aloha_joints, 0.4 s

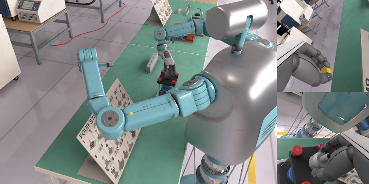R joints 99 16 -104 72 133 -90 -109, 433 -71 1002, 0 0 -100, -94 35 -1, 34, tips 15 22 124, 24 72 125, 6 71 125. L joints 68 69 -40 100 81 -78 5, 511 383 1117, 0 0 -100, -94 34 0, 13, tips 15 -31 124, 24 -57 125, 6 -61 125. Torso joints 339. Base. Camera -310 844 1783, 58 -54 -62, -68 -74 0
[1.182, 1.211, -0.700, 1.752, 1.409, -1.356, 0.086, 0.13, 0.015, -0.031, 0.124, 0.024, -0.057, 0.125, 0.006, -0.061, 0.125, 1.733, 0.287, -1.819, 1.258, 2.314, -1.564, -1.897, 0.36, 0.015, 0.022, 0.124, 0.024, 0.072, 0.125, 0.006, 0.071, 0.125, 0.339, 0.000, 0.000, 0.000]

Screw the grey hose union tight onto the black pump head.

[1.183, 1.211, -0.699, 1.751, 1.409, -1.357, 0.085, 0.00, 0.015, -0.043, 0.121, 0.024, -0.053, 0.124, 0.006, -0.052, 0.122, 1.842, 0.599, -1.937, 1.695, 2.252, -0.886, -1.055, 0.20, 0.017, 0.043, 0.119, 0.023, 0.061, 0.123, 0.006, 0.060, 0.122, 0.339, 0.000, 0.000, 0.000]
